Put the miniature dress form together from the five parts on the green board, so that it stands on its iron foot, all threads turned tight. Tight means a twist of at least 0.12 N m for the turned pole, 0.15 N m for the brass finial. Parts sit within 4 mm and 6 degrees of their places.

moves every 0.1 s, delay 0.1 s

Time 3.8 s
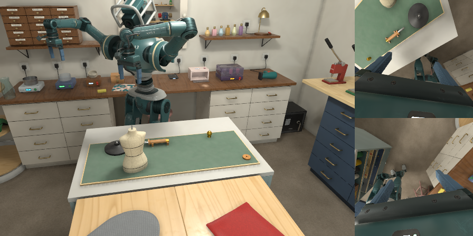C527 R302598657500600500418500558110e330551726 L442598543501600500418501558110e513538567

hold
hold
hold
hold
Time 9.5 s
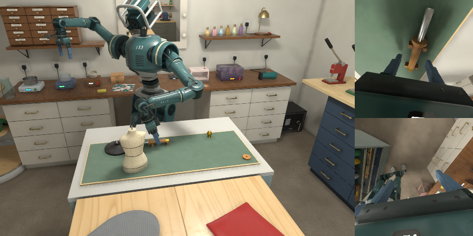C527 R311598668500600500423500564110e344551735 L476674525534594507482500598058e523613556

L503510500
L502506500
hold
hold
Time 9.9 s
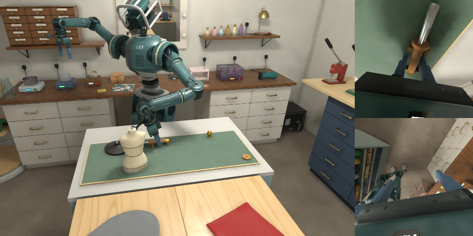C527 R311598668500600500423500564110e344551735 L477677525534594507482500598033e524613557

L500500500499500500466
hold
hold
hold
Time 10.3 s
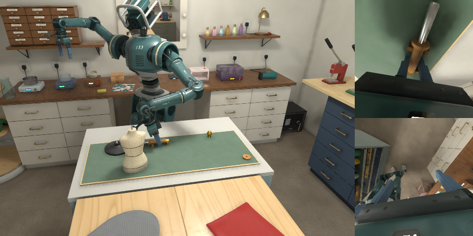C527 R311598668500600500423500564110e344551735 L477677525534594506482501598020e524613557

hold
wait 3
L498496500500500501500
L496490499500501504500
L489485498499501510500
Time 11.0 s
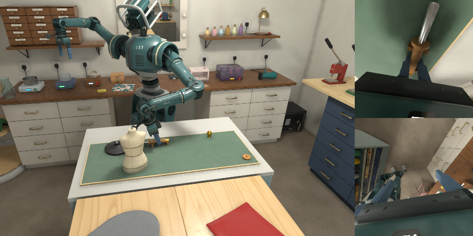C527 R311598668500600500423500564110e344551735 L476676525532594506482500598019e524613557

L480482496497501517500
L469480494496501526500
L460479493495501534500
L454479492494501541500
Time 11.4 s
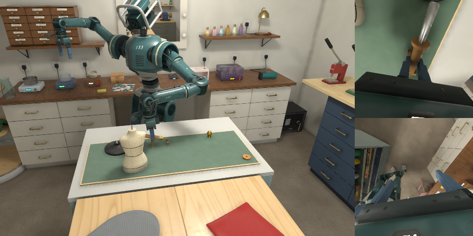C527 R310598668500600500423500564110e344551735 L466668523503600501484500599019e529608558

L450478491494502544500
L449476491494502545500
L451475491494501545500
L454476490494501543500
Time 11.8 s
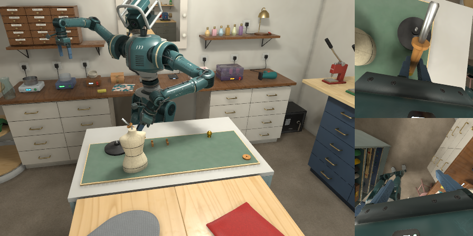C527 R311598668500600500423500564110e344551735 L445659520443582493487499599019e538600563

L458479490494500539500
L467486492495500531500
L476492494497500523500
L484497496498500514500
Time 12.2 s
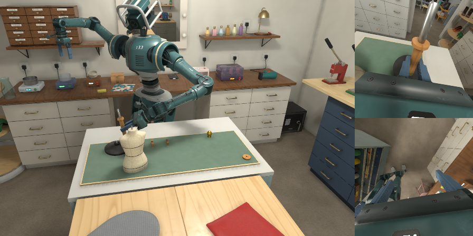C527 R311598668500600500423500564110e344551735 L429651516410543489488500599019e538611566

L491501498499500506500
L496502499500500502500
hold
hold
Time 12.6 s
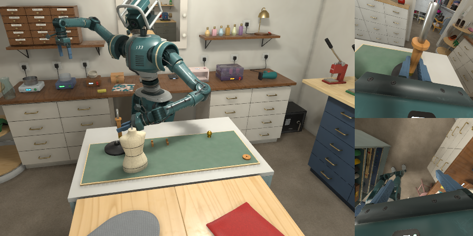C527 R311598668500600500423500564110e344551735 L425651516407534489488500599019e534621569

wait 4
L499500500
L498500500
L497501500
L496502499
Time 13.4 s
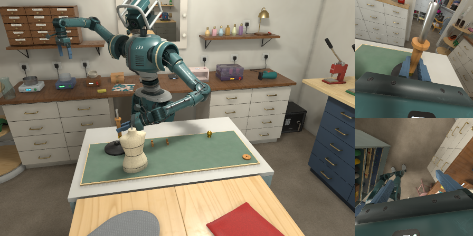C527 R311598668500600500423500564110e344551735 L425652516407534489488500599019e534621569

L496502499
L496502499
L495503500
L495503500
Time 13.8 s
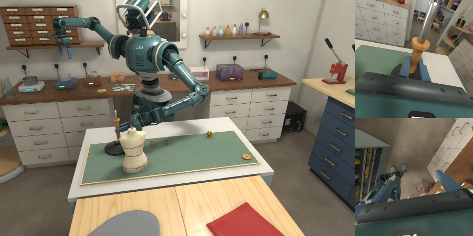C527 R311598668500600500423500564110e344551735 L423653515407534489488500599019e532622568

L495502499499500500500
L495502499
L496503499
L497503499
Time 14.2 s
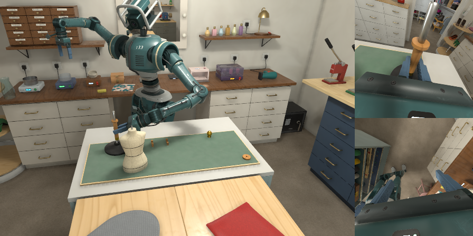C527 R311598668500600500423500564110e344551735 L421654515407534489489501599019e530624568

L498504500
L499505500
L500506500
L501506500
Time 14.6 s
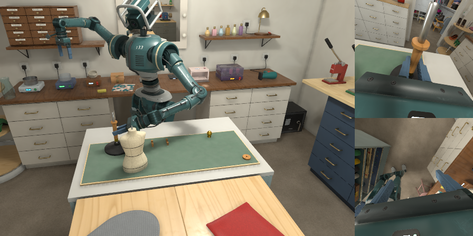C527 R311598668500600500423500564110e344551735 L420656515407534489489501599019e529625568

L500505500
L500505500
L500505500
L500505500
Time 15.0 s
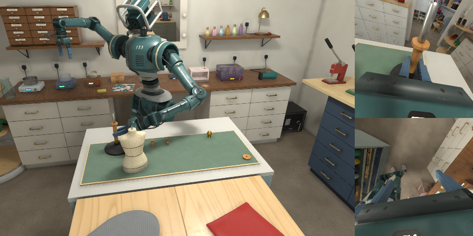C527 R311598668500600500423500564110e344551735 L420658515407534489488501599019e528627569

L500500500
hold
hold
hold
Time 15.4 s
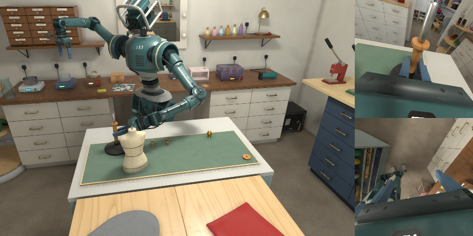C527 R311598668500600501423500564110e344551735 L420658515407534489489501599019e529627569

hold
hold
L500500500500500500537
hold
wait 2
